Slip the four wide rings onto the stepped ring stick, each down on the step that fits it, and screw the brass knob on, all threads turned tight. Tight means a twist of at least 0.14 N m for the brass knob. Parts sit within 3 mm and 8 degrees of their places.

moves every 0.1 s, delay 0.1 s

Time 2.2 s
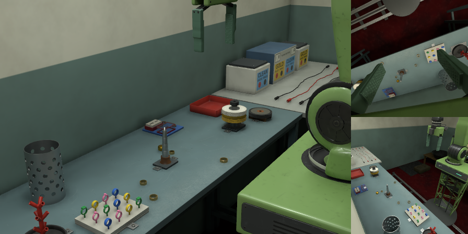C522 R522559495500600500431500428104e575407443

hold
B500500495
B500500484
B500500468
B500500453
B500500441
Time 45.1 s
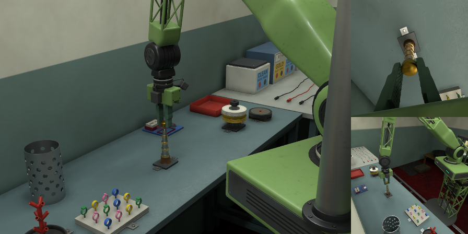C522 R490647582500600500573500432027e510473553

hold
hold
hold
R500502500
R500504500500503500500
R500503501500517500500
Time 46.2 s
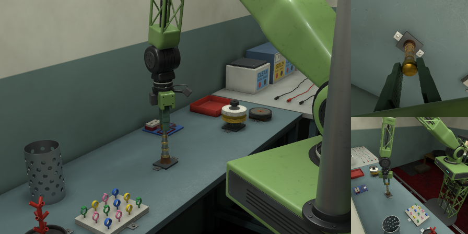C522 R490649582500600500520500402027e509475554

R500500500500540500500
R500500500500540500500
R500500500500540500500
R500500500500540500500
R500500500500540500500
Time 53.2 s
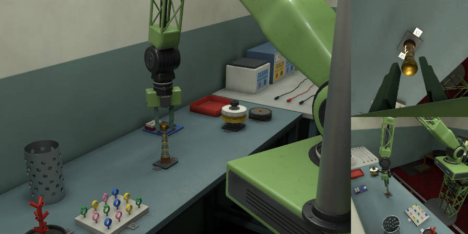C522 R490649582500600500597500524036e509475554

R500500500500490500482
R500500500500500500500
R500500500500509500500
R500500500500524500500
R500500500500536500500
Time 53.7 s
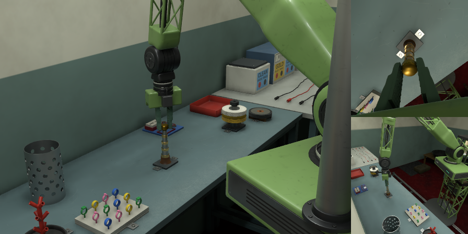C522 R490649582500600500594500533026e509475554

R500500500500540500492
R500500500500541500500
R500500500500541500500
R500500500500541500500
R500500500500541500500
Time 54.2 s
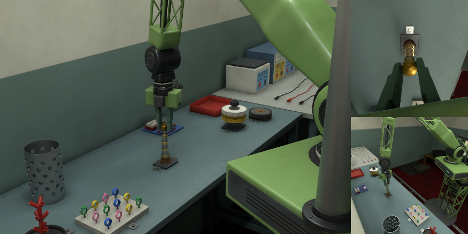C522 R490649582500600500589500455025e509475554

R500500500500541500500
R500500500500541500500
R500500500500541500500
R500500500500541500500
R500500500500541500500
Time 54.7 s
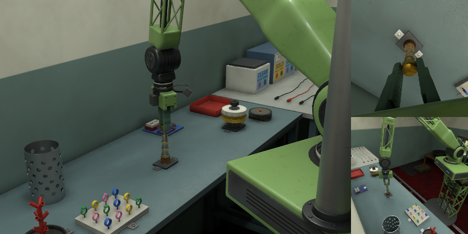C522 R490649582500600500533500406025e509475554

R500500500500541500500
R500500500500541500500
R500500500500541500500
R500500500500541500500
R500500500500541500500
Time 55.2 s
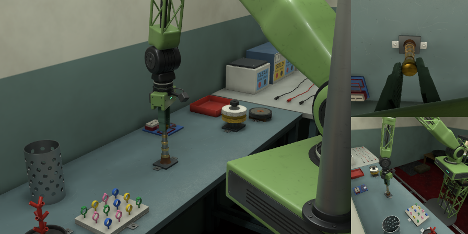C522 R490649582500600500458500409025e509475554

R500500500500541500500
R500500500500541500500
R500500500500542500500
R500500500500542500500
R500500500500541500500
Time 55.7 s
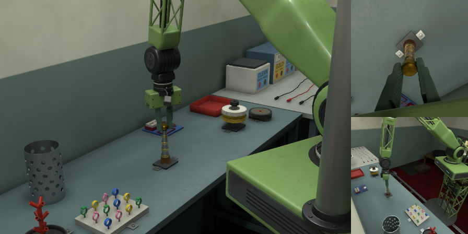C522 R490649582500600500406500465025e509475554

R500500500500541500500
R500500500500541500500
R500500500500541500500
R500500500500541500500
R500500500500541501500
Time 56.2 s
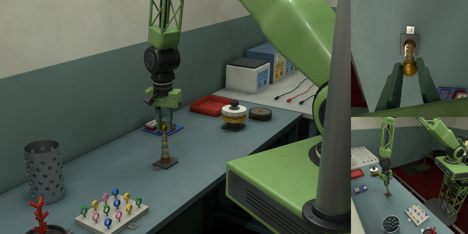C522 R490649582500600500409500540025e509475554

R500500500500541501500
R500500500500541500500
R500500500500541500500
R500500500500541500500
R500500500500541500500
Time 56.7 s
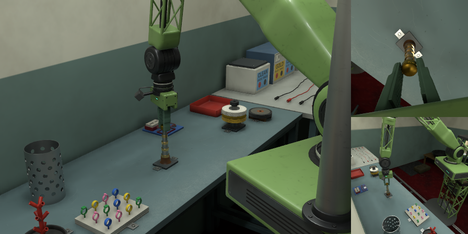C522 R490649582500600500463500593025e509475554

R500500500500541500500
R501500500500541500500
R500500500500541500500
R500500500500541500500
R500500500500541500500
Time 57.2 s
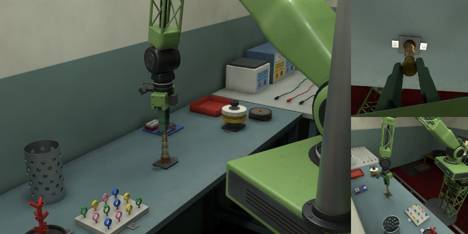C522 R490649582500600500538500593025e509475554

R500500500500533500500
R500500500500517500500
hold
hold
R500500500500498500510
